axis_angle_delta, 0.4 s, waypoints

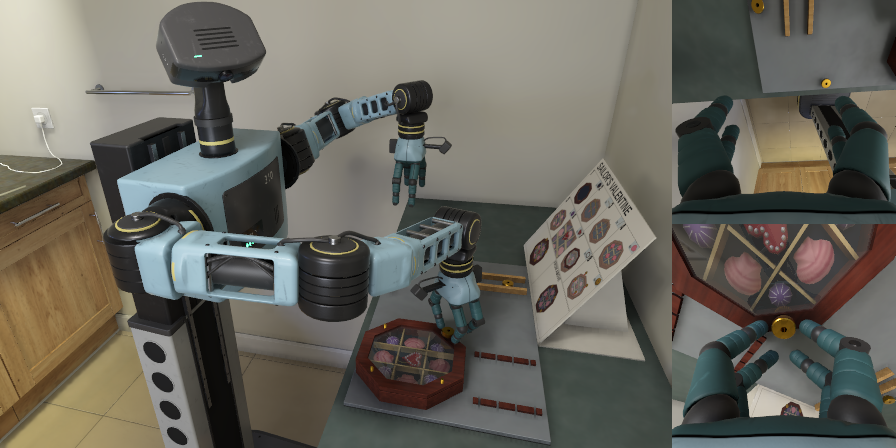R 480 83 64, 6 5 -100, -68 74 0, 32, tips 18 -24 131, 19 24 131, -19 14 129, -19 -14 128. L 322 360 224, 0 0 -100, 0 -100 0, 106, tips 19 61 131, 19 -61 131, -19 -61 131, -19 61 131. Base. Camera 544 -682 662, -33 83 -44, 94 35 -4

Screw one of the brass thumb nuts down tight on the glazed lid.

right position: -1.5 0.5 0.0; rotation: 0.01 0.00 1.00 56.5; gripper: 3.2; thumb: 0.0 0.0 0.0; index: 0.0 0.1 0.0; middle: 0.0 0.9 0.2; ring: 0.0 -0.9 0.3
left position: 0.0 0.1 -0.1; rotation: 0.21 0.12 0.97 0.3; gripper: 10.6; thumb: 0.0 0.0 0.0; index: 0.0 0.0 0.0; middle: 0.0 0.0 0.0; ring: 0.0 0.0 0.0
base: 0.0 0.0 0.0
